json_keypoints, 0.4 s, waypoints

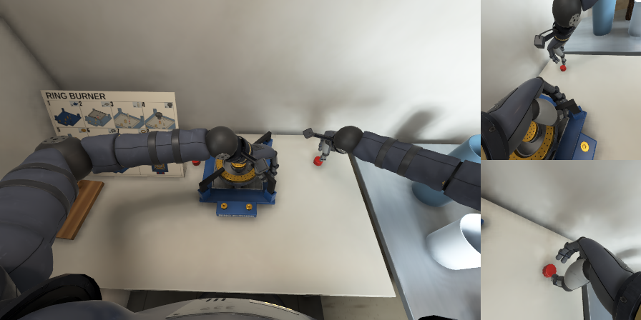R 619 -247 57, 0 0 -100, 98 -20 0, 32, tips 15 23 124, 24 70 125, 7 71 126, -10 40 66, -22 39 60. L 455 -41 133, -17 -21 -96, -76 65 -1, 6, tips 15 -36 124, 24 -57 126, 8 -57 125, -10 -43 56, -22 -41 51. Base. Head 6 54. Camera 123 7 672, 58 6 -81, 10 -100 0
{"right": {"points": [619.2, -246.6, 177.3, 593.6, -241.5, 57.3, 644.5, -251.9, 57.2], "thumb": [14.6, 23.4, 124.4], "index": [23.8, 69.9, 125.3], "middle": [6.7, 70.8, 125.5], "ring": [-9.9, 40.0, 65.9], "little": [-21.5, 38.6, 60.0]}, "left": {"points": [475.7, -15.6, 248.0, 445.2, -32.4, 132.5, 465.1, -49.3, 132.6], "thumb": [15.4, -36.1, 124.1], "index": [24.4, -56.9, 125.6], "middle": [8.1, -57.4, 125.2], "ring": [-9.9, -42.9, 55.8], "little": [-21.7, -41.4, 51.2]}, "base": [0.0, 0.0, 0.000], "head": [0.099, 0.950]}

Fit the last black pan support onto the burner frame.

{"right": {"points": [619.0, -247.0, 178.4, 593.4, -241.9, 58.4, 644.2, -252.3, 58.3], "thumb": [14.8, 22.8, 124.1], "index": [23.8, 70.3, 125.4], "middle": [7.3, 71.3, 125.6], "ring": [-10.0, 40.0, 65.8], "little": [-21.1, 39.1, 59.6]}, "left": {"points": [476.4, -15.7, 230.0, 448.4, -35.0, 114.5, 463.6, -47.9, 114.7], "thumb": [18.7, -64.1, 111.8], "index": [21.4, -43.9, 120.5], "middle": [5.7, -44.4, 118.2], "ring": [-10.0, -43.1, 55.4], "little": [-21.1, -40.6, 51.9]}, "base": [0.0, 0.0, 0.001], "head": [0.086, 0.950]}
